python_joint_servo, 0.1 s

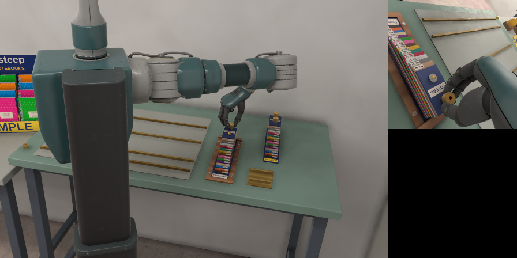R joints 74 85 -93 74 -51 85 64, 374 -488 81, 0 0 -100, -11 99 0, 13, tips 15 33 124, 24 61 125, 6 60 125, -10 43 56, -22 41 51. Torso joints 741. Base. Camera -854 7 768, 84 -24 -48, -25 -97 4
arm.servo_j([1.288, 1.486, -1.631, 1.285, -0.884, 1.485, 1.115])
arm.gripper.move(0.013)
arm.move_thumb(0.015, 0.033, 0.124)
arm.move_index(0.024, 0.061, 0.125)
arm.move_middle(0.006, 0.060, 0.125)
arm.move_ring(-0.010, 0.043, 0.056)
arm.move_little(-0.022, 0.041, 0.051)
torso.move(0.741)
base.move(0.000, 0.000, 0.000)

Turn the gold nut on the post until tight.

arm.servo_j([1.235, 1.630, -1.625, 1.439, -0.792, 1.167, 1.441])
arm.gripper.move(0.000)
arm.move_thumb(0.016, 0.044, 0.121)
arm.move_index(0.023, 0.057, 0.124)
arm.move_middle(0.006, 0.055, 0.123)
arm.move_little(-0.021, 0.041, 0.052)
